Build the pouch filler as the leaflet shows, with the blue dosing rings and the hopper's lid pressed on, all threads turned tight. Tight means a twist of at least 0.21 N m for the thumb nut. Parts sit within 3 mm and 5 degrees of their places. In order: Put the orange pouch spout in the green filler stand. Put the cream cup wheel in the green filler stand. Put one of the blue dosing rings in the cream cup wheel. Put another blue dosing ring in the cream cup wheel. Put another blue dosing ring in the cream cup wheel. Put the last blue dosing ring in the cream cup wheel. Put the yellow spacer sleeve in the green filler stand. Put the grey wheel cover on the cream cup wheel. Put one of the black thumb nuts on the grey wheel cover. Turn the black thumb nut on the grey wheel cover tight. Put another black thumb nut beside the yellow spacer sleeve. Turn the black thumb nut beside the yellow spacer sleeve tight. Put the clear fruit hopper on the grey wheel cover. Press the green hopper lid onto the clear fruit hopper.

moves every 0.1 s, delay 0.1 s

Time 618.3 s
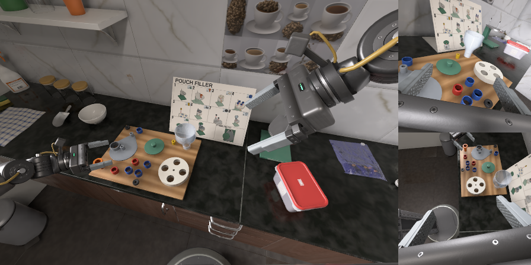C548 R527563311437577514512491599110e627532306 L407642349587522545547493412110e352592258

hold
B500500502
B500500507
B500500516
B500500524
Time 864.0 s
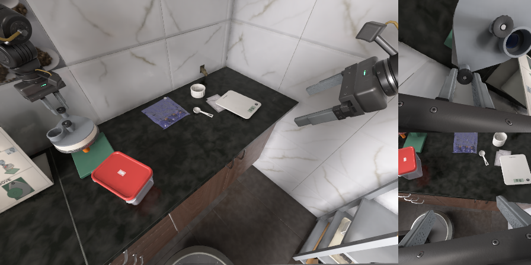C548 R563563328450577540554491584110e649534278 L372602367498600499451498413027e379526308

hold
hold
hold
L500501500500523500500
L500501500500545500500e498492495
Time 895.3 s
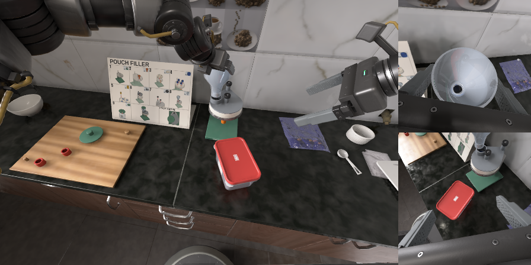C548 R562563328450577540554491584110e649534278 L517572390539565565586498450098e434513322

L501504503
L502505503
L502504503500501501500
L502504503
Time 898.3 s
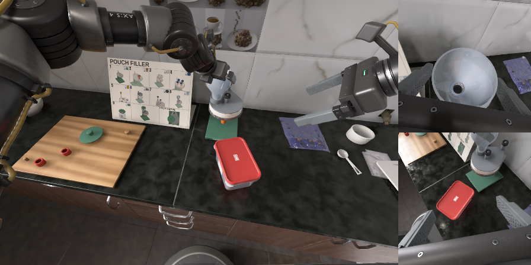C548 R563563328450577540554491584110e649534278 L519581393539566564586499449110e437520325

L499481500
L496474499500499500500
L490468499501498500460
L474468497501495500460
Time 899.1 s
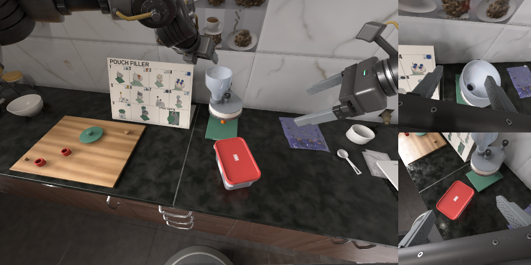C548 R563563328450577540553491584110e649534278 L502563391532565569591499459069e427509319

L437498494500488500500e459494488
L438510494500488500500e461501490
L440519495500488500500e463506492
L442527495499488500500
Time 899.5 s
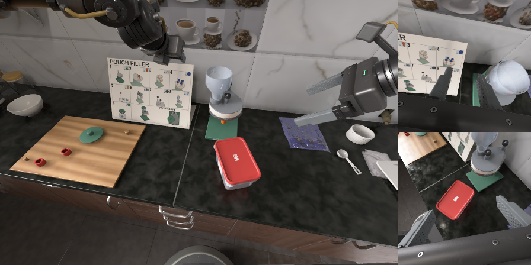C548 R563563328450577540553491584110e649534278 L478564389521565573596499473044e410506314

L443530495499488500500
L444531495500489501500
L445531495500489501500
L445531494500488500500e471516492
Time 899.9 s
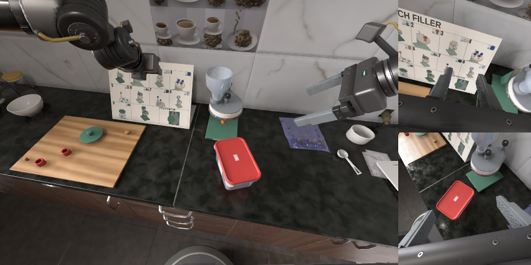C548 R563563328450577540554491584110e649534278 L457575387510565576599499488044e398511312

L444533494500488500500e472517492
L445532494500488500500e472518491
L445532494500488500500e473520491
L445533494500488500500e474521490
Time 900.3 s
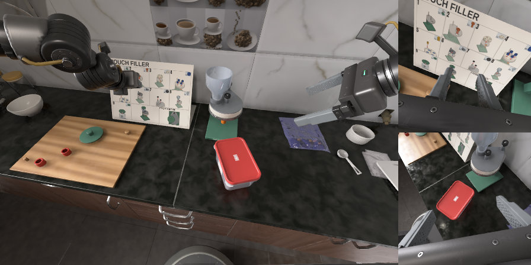C548 R563563328450577540554491584110e649534278 L436587385498565576600499504044e386518309

L445533494500488501500
L446533493500488501500
L446533493500488500500
L446534494500488500500
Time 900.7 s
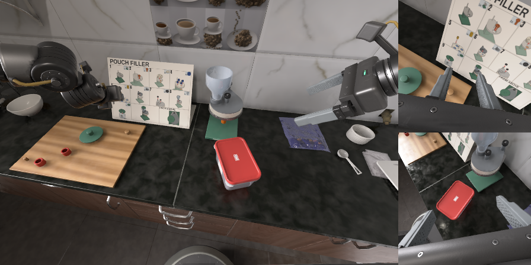C548 R563563328450577540554491584110e649534278 L413601382485565575598499521044e374528304

L445534494500488500500e477523485
L446534494501489500500
L448535493501489500500e477529482
L449536493500489501500e480532484
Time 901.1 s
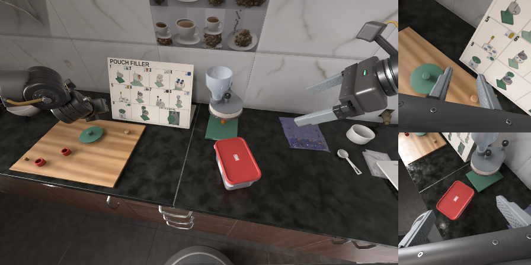C548 R563563328450577540554491584110e649534278 L392614380474564572593498536044e365538298

L450537493500490501500e483528485
L456538494500491500500
L463536495501492500500
L477529497e493524491
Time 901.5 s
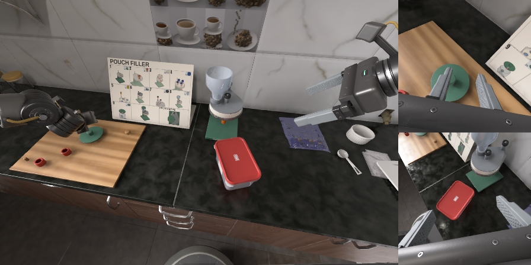C548 R563563328450577540554491584110e649534278 L375629378464564568588499547044e360548293

L488521498500498500500e494520494
L496511499500499500500e498511498
hold
hold
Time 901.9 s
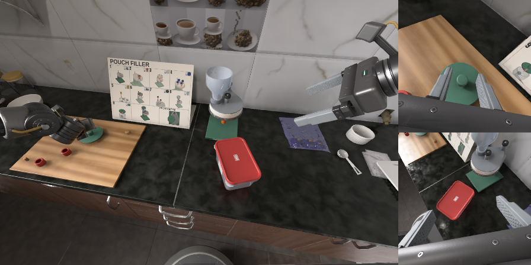C548 R563563328450577540554491584110e649534278 L372635377463564567587499549044e359553292

hold
L500500500
L499503502
L498508505
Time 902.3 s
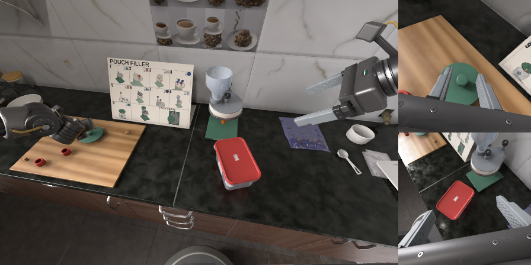C548 R563563328450577540554491584110e649534278 L372634377463564567587499549044e359553292

L498516507
L498523505
L499524503
L499520500
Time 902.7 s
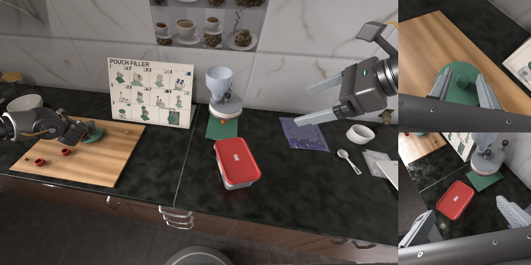C548 R563563328450577540554491584110e649534278 L371641380463564567587499549044e360556294

L500512500
hold
hold
hold
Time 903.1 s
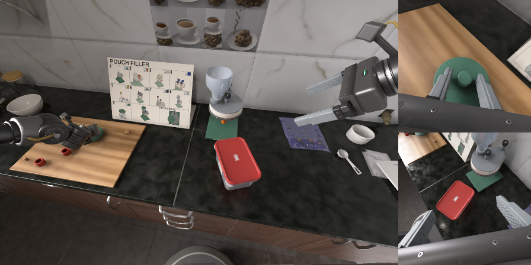C548 R563563328450577540554491584110e649534278 L371645380463564567587499549044e362559295

L501500500500500500460
L500500500500500500460
L500500500500500500460
L500500499500500500463
hold
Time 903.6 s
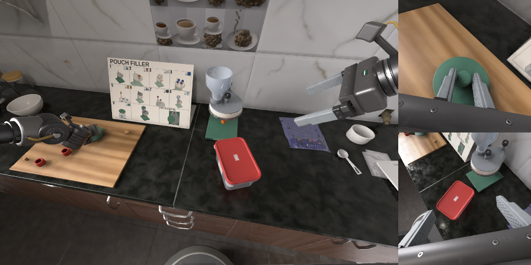C548 R563563328450577540554491584110e649534278 L371645380463564567587499549025e362559295

hold
L500500500
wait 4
L500496500
L501492500
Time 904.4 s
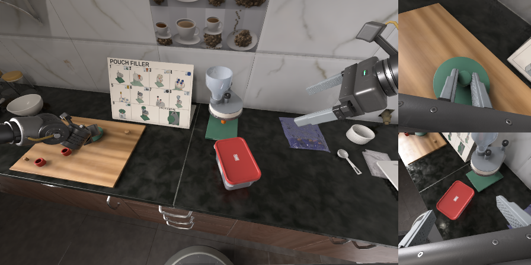C548 R563563328450577540554491584110e649534278 L371645380463564567587499549023e362559295

L505482501500501500500
L511473501500502500500
L523464503500504500500e500481503
L533461503500506500500e504479506
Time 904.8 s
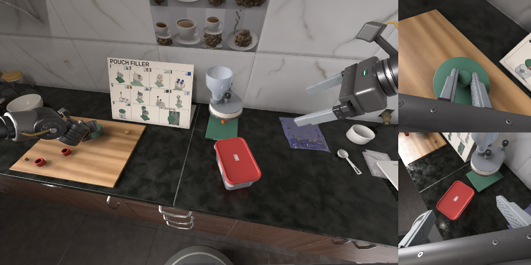C548 R563563328450577540554491584110e649534278 L374638380464564568588499548023e361557294

L543459504500509500500e507478509
L547459505500510500500e510478511
L550460505500510500500e514478515
L551461505500510500500e517477516
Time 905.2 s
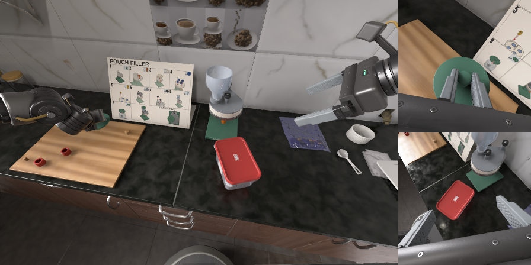C548 R563563328450577540554491584110e649534278 L390622381472564571593499537023e363549296

L552462504500511500500e519477518
L553461505500511500500
L553461505500511500500
L553463505500511500500
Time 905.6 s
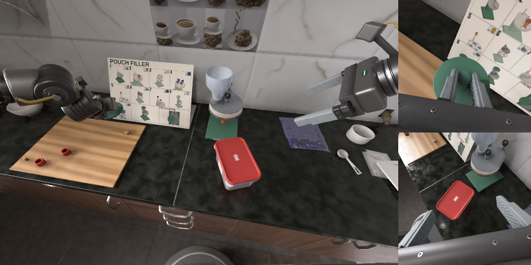C548 R563563328450577540554491584110e649534278 L412606383484564575598499522023e372538304

L552463504500511500500
L552463504500511500500e527473514
L553462504500511500500
L554463504500511500500
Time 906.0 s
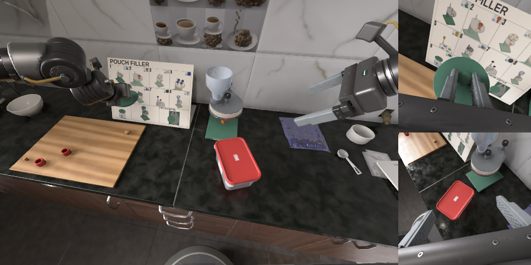C548 R563563328450577540554491584110e649534278 L429594385493564577600499510023e379531308

L554463504500511500500
L553464505500511499500
L553464504500511499500
L553464504500511500500e530477507
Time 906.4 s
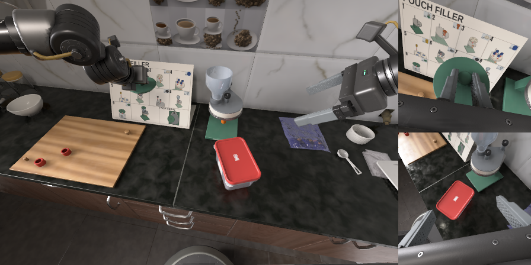C548 R562563328450577540554491584110e649534278 L450580387505564577600499495023e389522313

L554464503500511500500e531476505
L555464504500511500500
L556465503500511499500
L556467504500511500500
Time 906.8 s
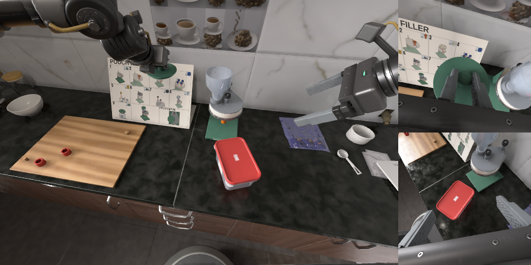C548 R563563328450577540554491584110e649534278 L471567388515564575598499481023e401513315

L558475504500512500500
L560485504500512500500
L563497504501512499500e540501509
L563506503501512499500
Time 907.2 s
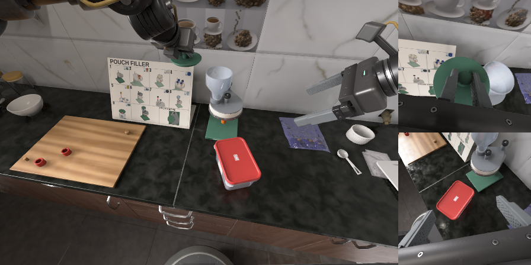C548 R563563328450577540554491584110e649534278 L493558390527565571594499466023e416509318

L560513503501511499500
L555516503500510500500
L545518503500508500500
L534519502500506500500
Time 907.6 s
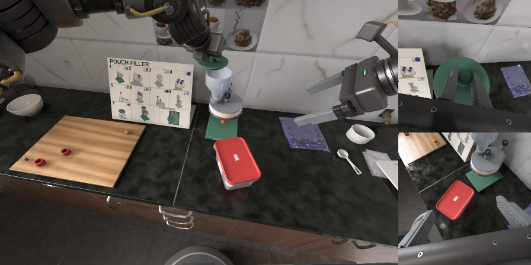C548 R563563328450577540554491584110e649534278 L515563391537564567588498453023e431513321

L519517501500504499500
L508513500
hold
hold
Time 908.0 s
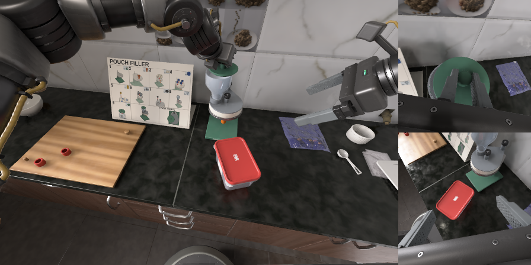C548 R562563328450577540554491584110e649534278 L523568391540564565586498449023e437518323

hold
hold
hold
L497501501
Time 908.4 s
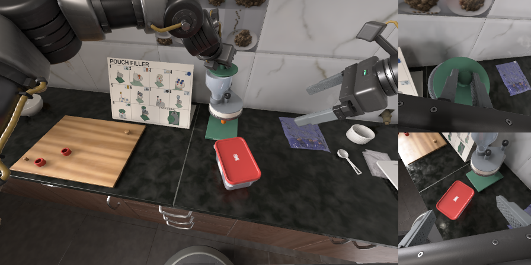C548 R562563328450577540554491584110e649534278 L523569391540564565586498449023e437518324

L495501502
L494501503
L494501503
L494501503
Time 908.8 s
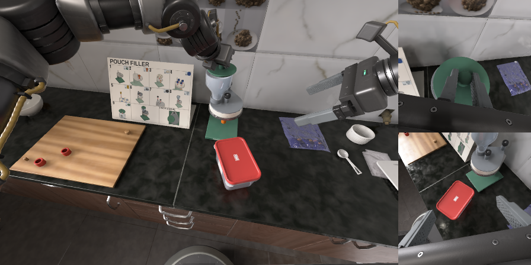C548 R563563328450577540554491584110e649534278 L521569392540564565586498449023e436518324

L495502503
L498504502
L499506500501500500500
L500506499
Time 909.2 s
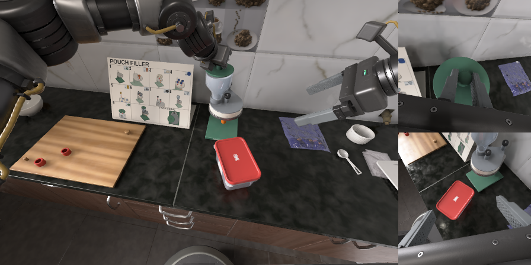C548 R563563328450577540554491584110e649534278 L520570393540564565586498449023e435519324

L500505499
L500503500
hold
hold
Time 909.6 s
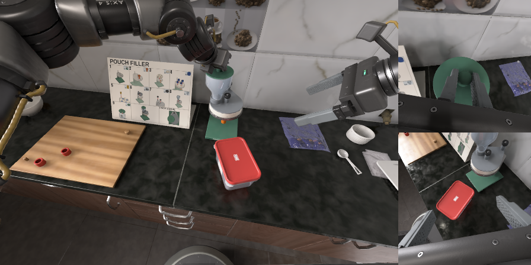C548 R563563328450577540554491584110e649534278 L520572393540564566586498449023e435520325

hold
L500503500
L499506500
L499508500
L499510500
hold
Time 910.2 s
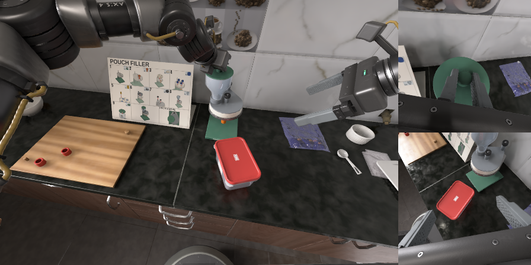C548 R563563328450577540554491584110e649534279 L520573393540563566586498449023e434521325

hold
hold
L500505501
L500502502498500501513
L500501502
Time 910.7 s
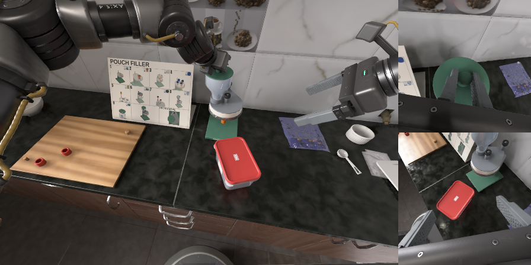C548 R563563328450577540554491584110e649534279 L519573393540563567586499449023e434521325

hold
hold
hold
hold
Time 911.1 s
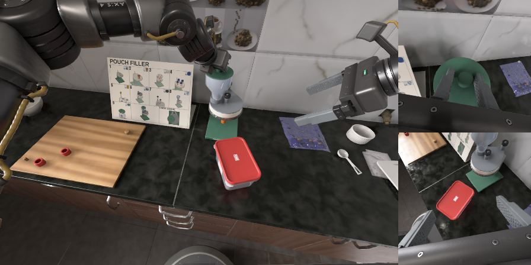C548 R563563328450577540554491584110e649534278 L519573393540564566586498449036e435521325

hold
hold
L500494500500500500540
L500488499500500500540
L498476497500500500540
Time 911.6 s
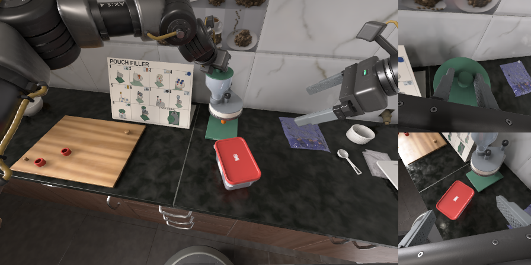C548 R563563328450577540554491584110e649534278 L519573393540564566586498449037e435521325

L496469492500500500540
L489463483500500500540e488472488
L484465473500500500529
L481468470
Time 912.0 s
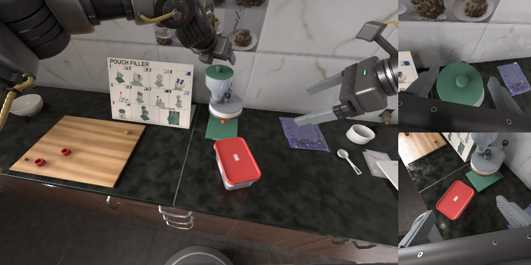C548 R562563328450577540554491584110e649534278 L518562391540564566586498449095e433514322

L483474471
L487482479
L491489486
L496495494
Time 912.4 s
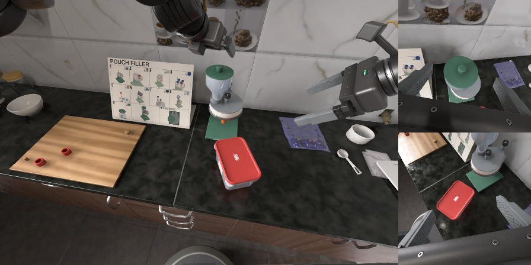C548 R563563328450577540553491584110e649534278 L512552380540563566586498449110e426506317

hold
hold
hold
hold
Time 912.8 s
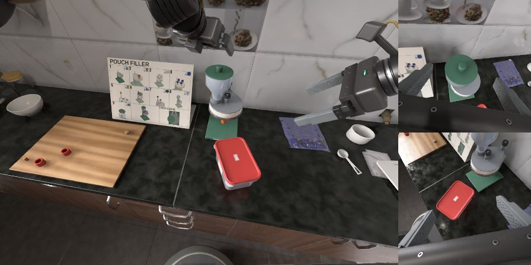C548 R563563328450577540554491584110e649534278 L511550379540564566586498449110e424504316

hold
hold
hold
hold
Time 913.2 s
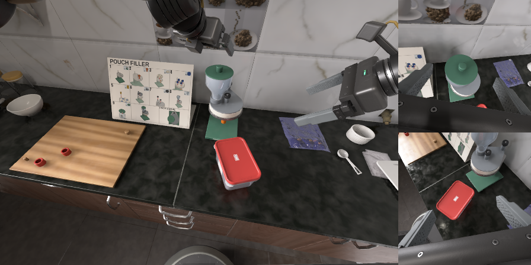C548 R563563328450577540554491584110e649534278 L511550379540564566586498449110e424504316

hold
hold
hold
hold
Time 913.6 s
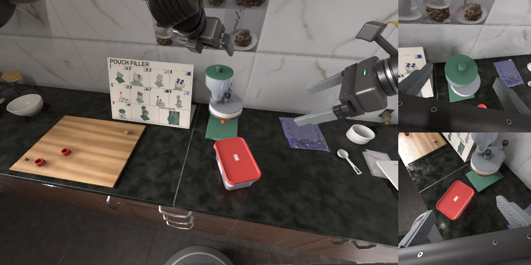C548 R563563328450577540554491584110e649534278 L511550379540564566586498449110e424504316

done
